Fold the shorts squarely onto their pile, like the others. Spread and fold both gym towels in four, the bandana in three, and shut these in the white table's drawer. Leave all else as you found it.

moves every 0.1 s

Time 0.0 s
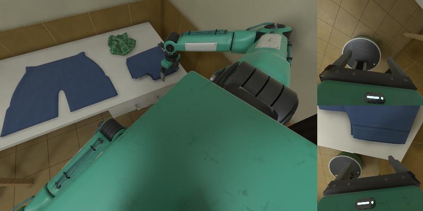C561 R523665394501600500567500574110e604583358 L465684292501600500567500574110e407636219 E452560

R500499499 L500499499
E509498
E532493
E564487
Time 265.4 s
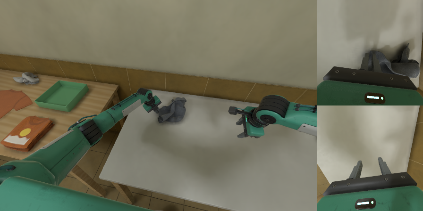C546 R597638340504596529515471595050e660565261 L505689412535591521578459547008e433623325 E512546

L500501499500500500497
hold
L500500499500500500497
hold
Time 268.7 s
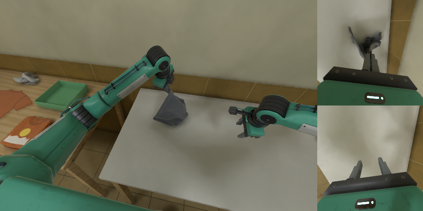C546 R597638340504596529515471595050e660565260 L517616387520592534546461580003e431608334 E512546

L500470486500494500500e502480510
L500470486500494500500e497472512
L498470487500494500500e494467513
L498473488499494500500e494468511
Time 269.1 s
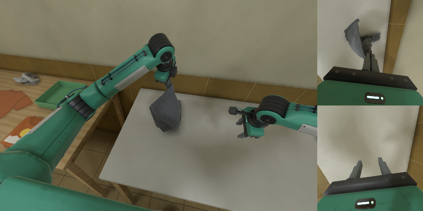C546 R597638340504596529515471595050e660565260 L517603382516592536538460583003e430597338 E512546

L498476489499495500500e495471509
L498480491500497500500e496474507
L498485493500497499500e495479505
L499489495e498486503
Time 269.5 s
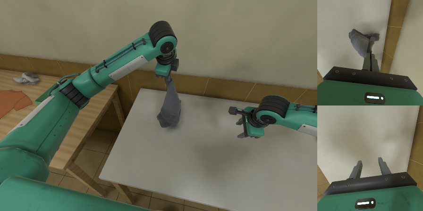C546 R597638340504596529515471595050e660565260 L517594378514592537533461586003e427585342 E512546

L499493497
hold
L499499499500499500500
hold
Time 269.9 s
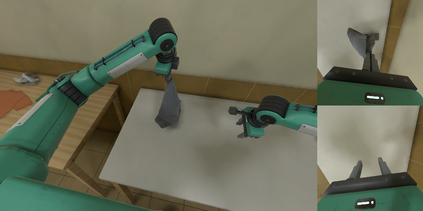C546 R597638340504596529515471595050e660565260 L517593377514592536532461586003e427584342 E512546

hold
hold
R499497499 L498497499
R499492499e499494502 L498492499e500493500
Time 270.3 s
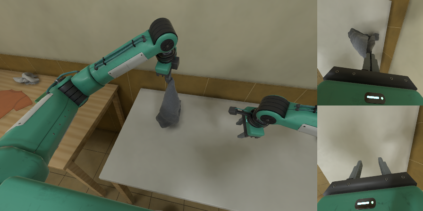C546 R597638340504596529515471595050e660565260 L517593378514592537532461586003e428584342 E512546

R499486499e499487502 L499486499e500486500
R499481499e499482503 L499480498e501481500
R499476499e499479502 L499476498e502479500
R499471499e499477502 L499471499e502476501
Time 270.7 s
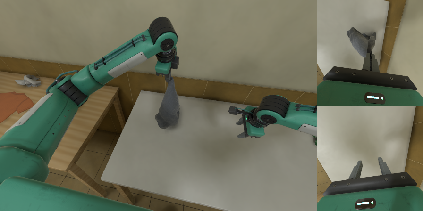C546 R597637340504596529515471595050e660565260 L517592377514592537532461586003e428584342 E512546

R498474499e499478502 L499474499e502477501
R498478499e499480502 L499478499e501480500
R499480499e499480502 L498480499e501480500
R499479499e499480502 L498479499e501480500
